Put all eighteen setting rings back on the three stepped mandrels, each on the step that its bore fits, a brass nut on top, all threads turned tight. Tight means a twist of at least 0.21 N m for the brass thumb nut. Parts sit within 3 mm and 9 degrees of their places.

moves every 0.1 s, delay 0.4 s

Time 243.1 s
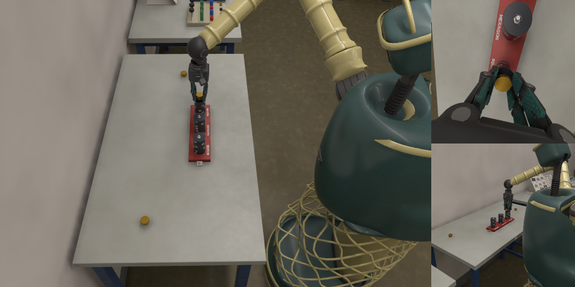C551 R487754530499600499403500525029e579644585

R501500499500555499500e494474473
R501500499500555499500e493474471
R501500499500556499500e492474468
R501501498500556499500
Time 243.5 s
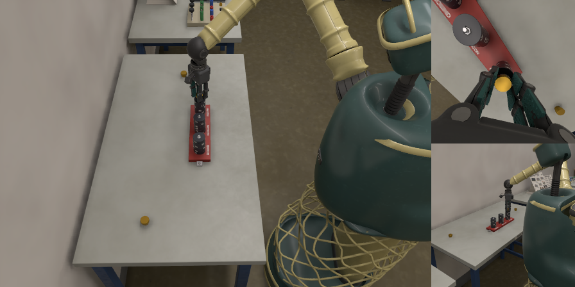C551 R487754530500600500454500589029e578633576

R501501498500555499500e490475461
R501501498500555499500
R501501498500556499500e488478457
R501501497500556499500
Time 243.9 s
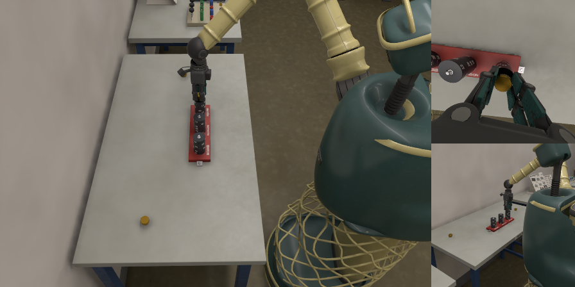C551 R487754531499600500534500594029e575622562

R501501497500556499500e487482454
R501502497500555499500
R500502496501555499500e485488452
R500502496501543499500
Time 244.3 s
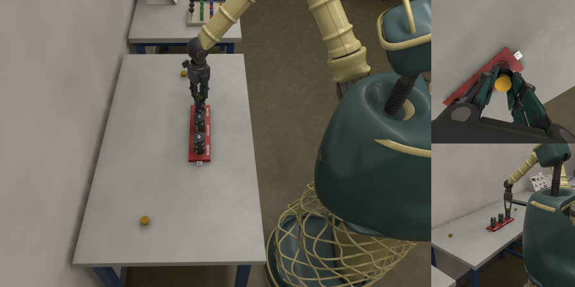C551 R487754531500600500593501538029e570612545

R500502497500521499500
hold
hold
R500502496499500500510
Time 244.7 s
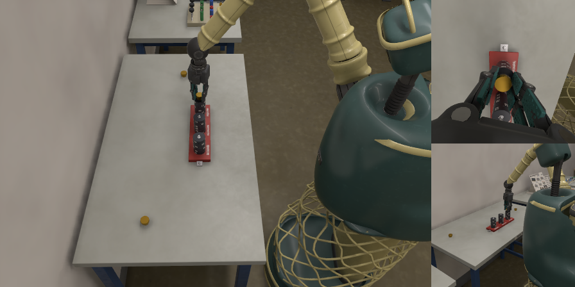C551 R487754531500600500591501459029e565607527

R501502497499500500509
hold
R500500499500499500500
R500499500500495500500
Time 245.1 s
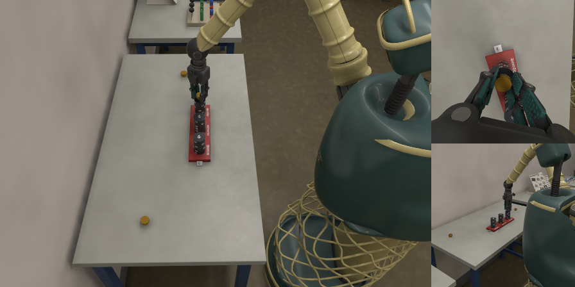C551 R487754531500600501586501449029e565606525

R500499500500476500500
R500499500500456500500e509509537
R500500500500447500500
R500500501500445500500e512517548
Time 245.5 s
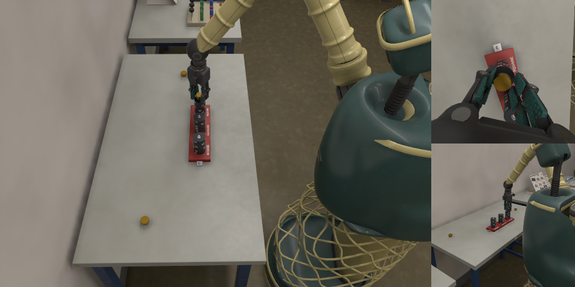C551 R487754530500600500586500450038e565607526

R500500499500444500500
R500499500500445500500
R500499500500445500500e511524544
R500499500500445500500
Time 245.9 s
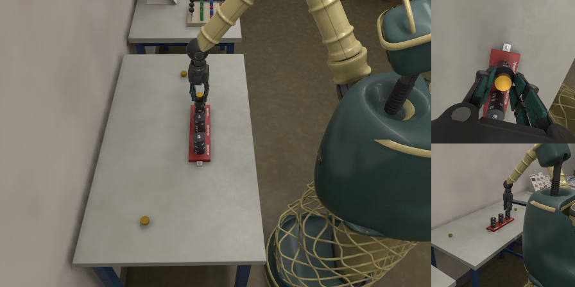C551 R487754530500600500599500512038e569612543

R500500500500445500500e509527540
R500500500500445500500
R500500500500445500500e507528534
R500500500500444500500
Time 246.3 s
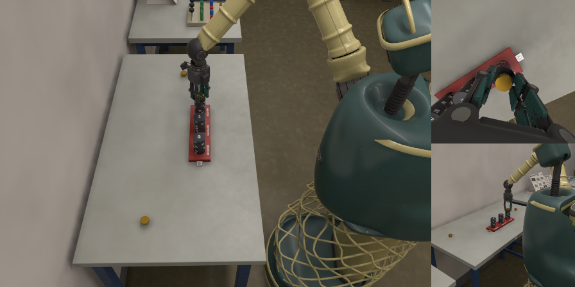C551 R487754530500600501558500582038e574621561

R500500500500444500500e505527527
R500500500500445500500
R501500499500445500500e504525522
R501500499500445500500
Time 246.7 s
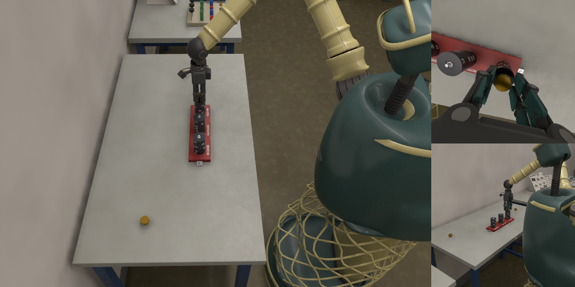C551 R487754530500600500479500598038e577633576

R500500500500445500500e503523517
R500500500500446500500
R500500500500447500500e502520513
R500499499500448500500
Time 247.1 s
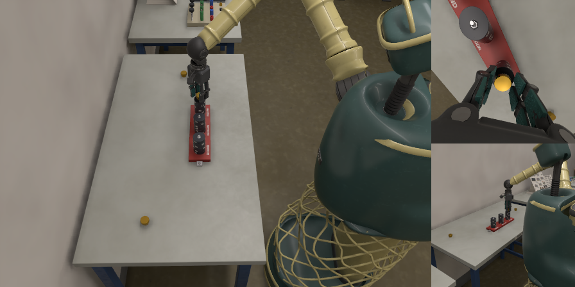C551 R487754530500600500413500550038e579643585

R500499499500447500500e502517511
R500500500500447500500
R501501500500447500500e501516509
R501500500500447501500
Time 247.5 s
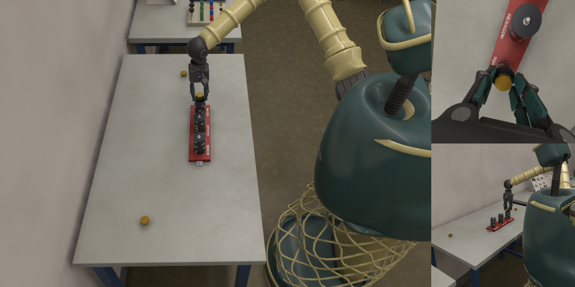C551 R487754530500600500404500472038e580652591

R500499499500447501500e502514508
R500499499500447500500
R500500500500459500500
R500500499500480500500
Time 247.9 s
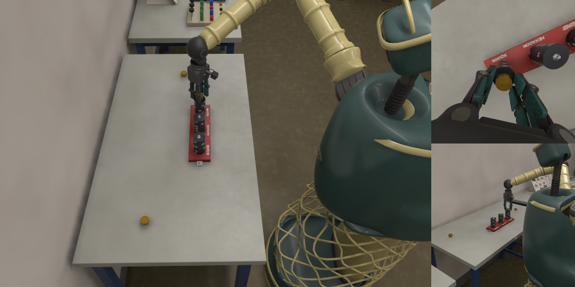C551 R487755530500600500453500412038e581658595

hold
hold
hold
R500500500500500500481
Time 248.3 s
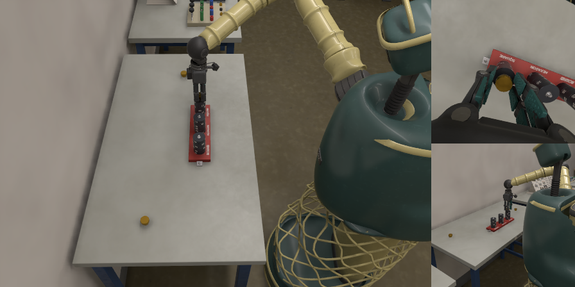C551 R487754531500600500517500401038e581662596

hold
hold
hold
R500499501501512500500e500500500
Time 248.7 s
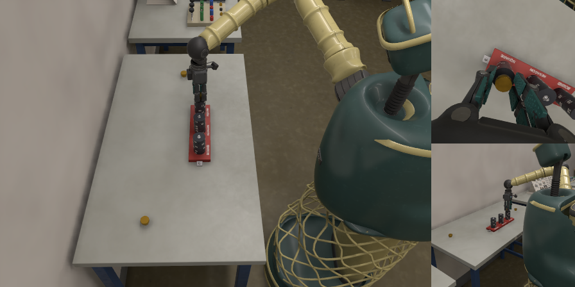C551 R487754530500600500518500402038e581662596

R500499501501533500500
R500499501500548500500
R500500501500553500500e499487493
R500500501500554500500
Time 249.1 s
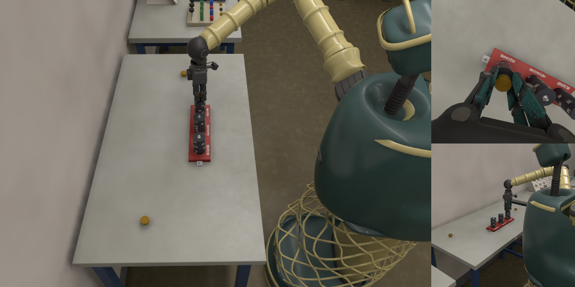C551 R487755530500600500517499401029e581662596

R500500501500554500500e499486492
R500500501501554500500e499486492
R500500501501554500500
R500500501500554500500
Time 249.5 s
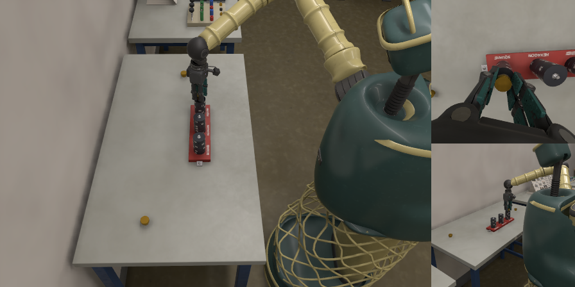C551 R487755530500600499450500413029e580657594

R500500500500554499500e498482488
R500500500500554499500
R500500500500555499500e497480485
R500500500501556499500
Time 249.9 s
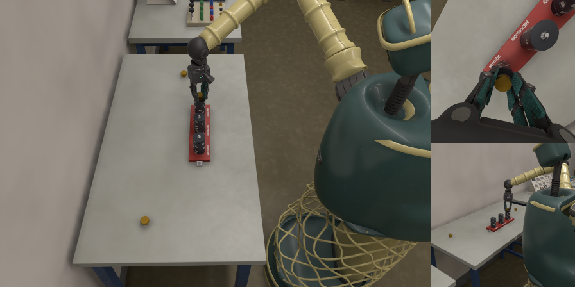C551 R487755530500600500403500475029e580650590

R500500500501556499500e495476480
R500500500500556499500
R501500500500556499500e495475476
R501500499500555499500
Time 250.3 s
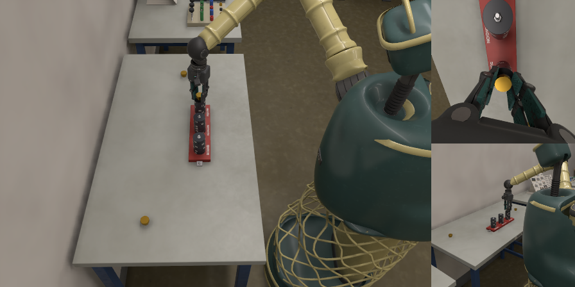C551 R487755530499600499415500553029e579641583

R501500499500555499500e493474470
R500500499500556499500e492474468
R501501498500556499500
R501501498500555499500e490474461
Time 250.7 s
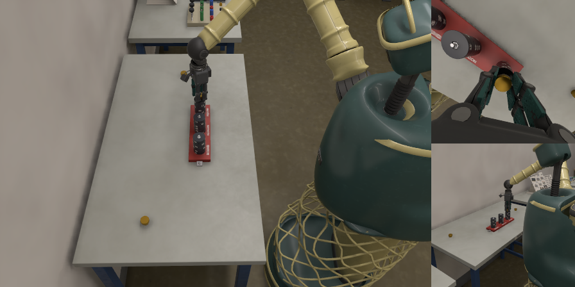C551 R487755530499600500483500599029e577631573

R501501498500555499500e489477460
R501501498500556499500
R500501497500556499500e486480454
R501501497501555499500
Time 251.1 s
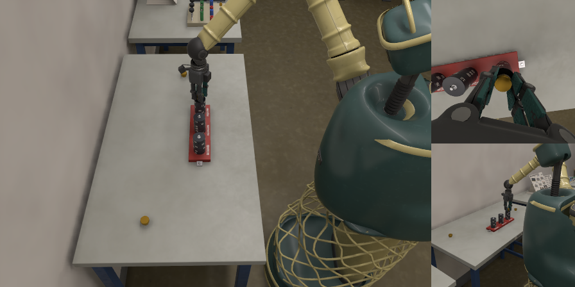C551 R487755531499600500562501579029e574619558

R501502497501555499500e486485453
R500502497500552499500
R500502497500532499500
R500502497500512499500
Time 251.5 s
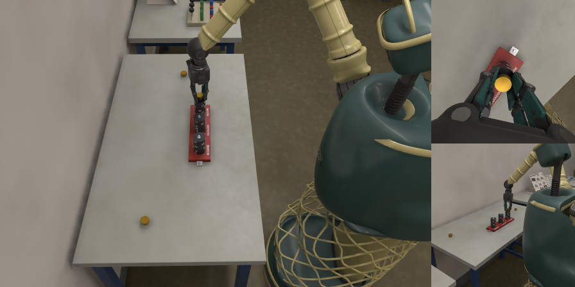C551 R487754531499600500600501507029e569610540

hold
hold
R500501497500499499510
R501501497500499499509
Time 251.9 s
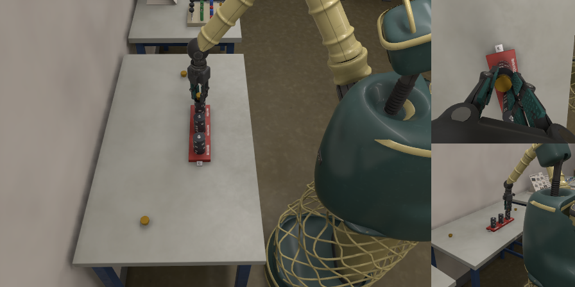C551 R487754531499600500586501450029e565607528

R500501498499499500500
hold
R500500500500496500500
R500499500500477500500
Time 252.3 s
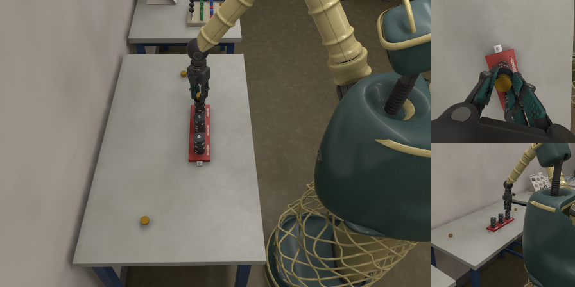C551 R487755530500600501586500449039e565607527

R500499499500456500500e511510538
R501499501500446500500
R501500502500444500500e512518547
R499500499500444500500
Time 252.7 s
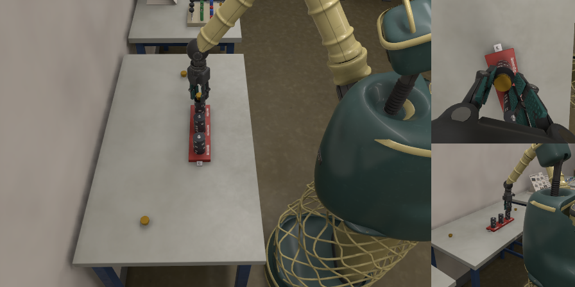C551 R487755530500600500589500455038e566608531

R499500499500445500500e511523545
R500499500500445500500
R501500501500445500500e510526541
R500500500500445500500
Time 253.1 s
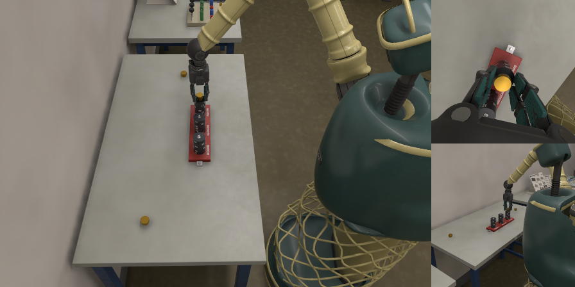C551 R487755531500600500595500533038e571615550

R500500500500445500500e508528536
R500499500500444500500
R500500500500444500500e506527529
R500500499500445500500
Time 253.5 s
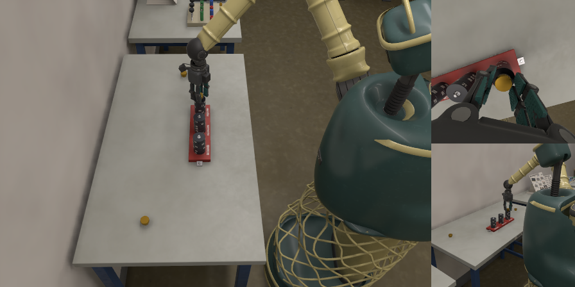C551 R487755530500600500540500592038e575626567

R500500499500445500500e505525523
R500500499500446500500
R500500500500447500500e504523519
R500500500500447500500
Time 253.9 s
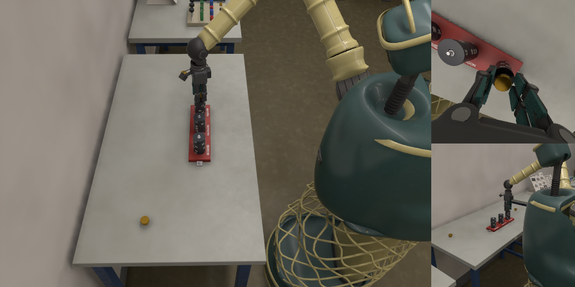C551 R487755530500600500458500591038e578637580

R500500500500447500500e503520514
R500499499500447500500
R501500499500447500500e502518512
R500500500500447500500
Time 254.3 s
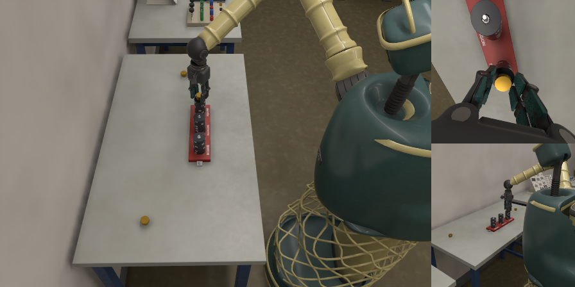C551 R487755530500600500405500532038e579647588

R501500500500447500500e502516510
R500499499500447500500
R500500500500447500500e501515508
R500500500500447500500
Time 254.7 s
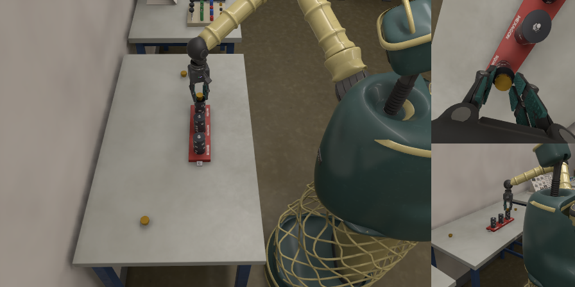C551 R487755530500600500411500455038e580654592

R501500500500447500500e501512506
R500499499500458500500
R500500499500478500500
R500500499
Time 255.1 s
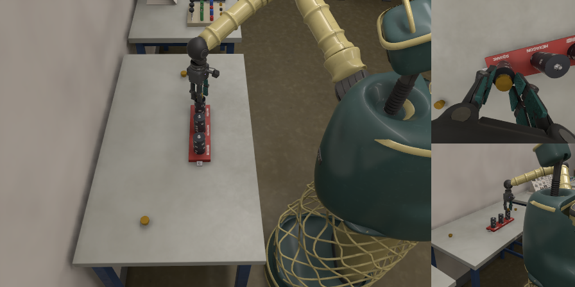C551 R487755530500600500470500405038e580660596

hold
hold
hold
R500500499500500500481
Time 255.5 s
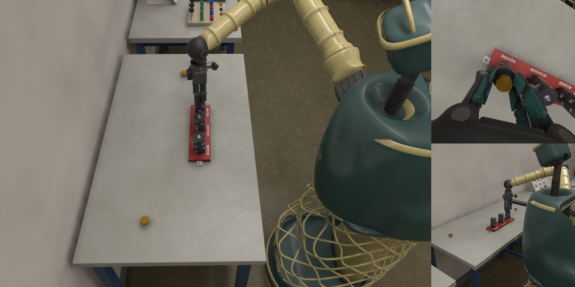C551 R487755530500600500519500402038e581662597

hold
hold
hold
R500499501500503500500
R500499501500520500500e501498500
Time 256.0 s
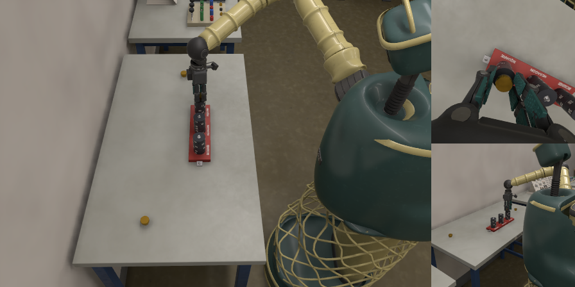C551 R487755530500600500518500402030e580662596

R500499501500540500500
R500499501500551500500e500490495
R500499501501554500500
R500500501501554500500e500486493
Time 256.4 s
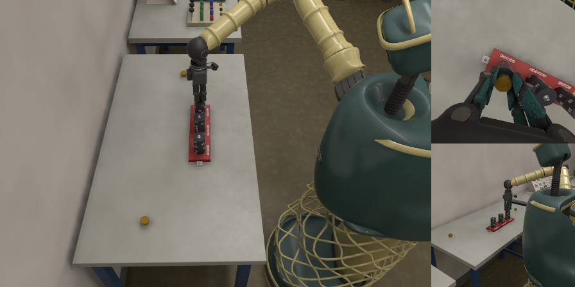C551 R487755530500600500507500400029e580662596

R500500500500554500500e498473484
R500500500500553500500
R500500500501554499500
R500500500501555499500
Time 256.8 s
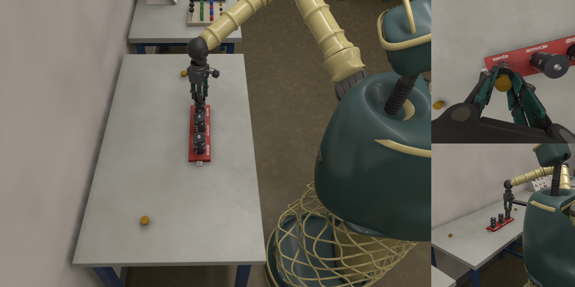C551 R487755530500600500435500424029e580657594

R500500500500555499500
R500500500500555499500e496477481
R500500500501555499500
R500500500501556499500e494475477
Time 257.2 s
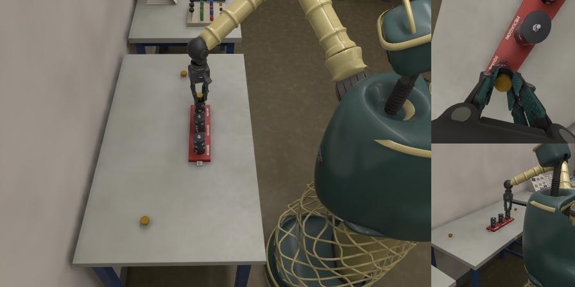C551 R487755530500600500400500494029e579645586

R500500499500556499500
R500500499500556499500
R500500499500555499500e492473468
R501500499500555499500
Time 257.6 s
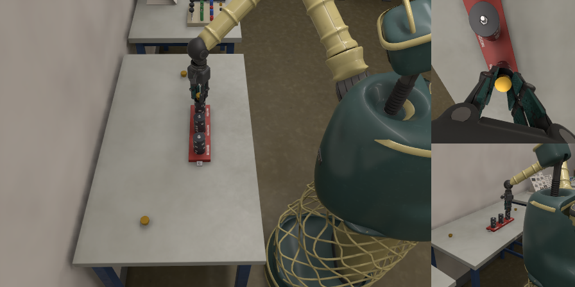C551 R487755530499600500428500570029e578635577

R501501498500556499500e491475463
R501501498500556499500
R501501498500555499500e489477458
R501501498500555499500
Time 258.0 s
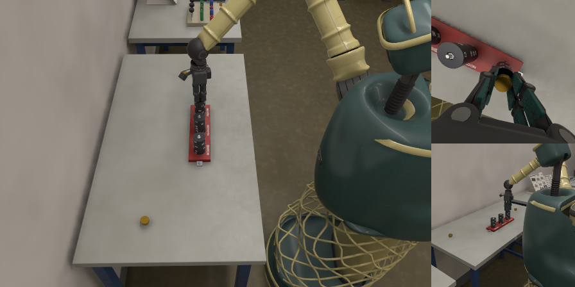C551 R487755531499600500503500600029e575623564

R501501497500556499500e487481454
R501501497501556499500
R501502497501555499500e486487453
R501502497500555498500
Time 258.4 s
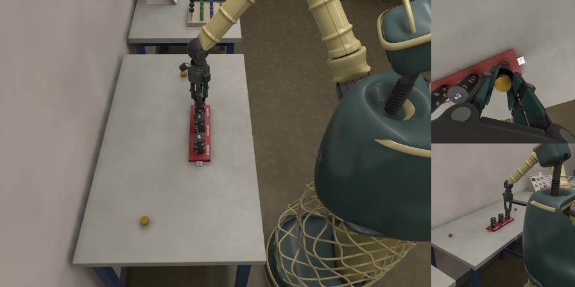C551 R487755531499600499577501564029e570613547

R501502497500555498500
R501502496500543499500
R501502497500521499500
R501502497500505499500
